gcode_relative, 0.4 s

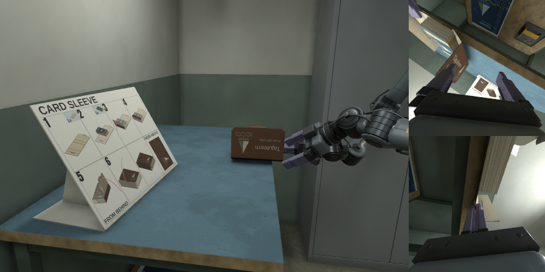R 605 -173 8, 100 0 0, 0 37 93, 0. L 593 85 72, 75 -34 -56, 10 90 -41, 94. Base. Camera 704 993 359, 17 -95 -26, -99 -17 0

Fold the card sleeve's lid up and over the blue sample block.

T2 G91 G1 X62.7 Y-1.1 Z-2.0 A-12.1 B13.6 C-4.8 S94.0
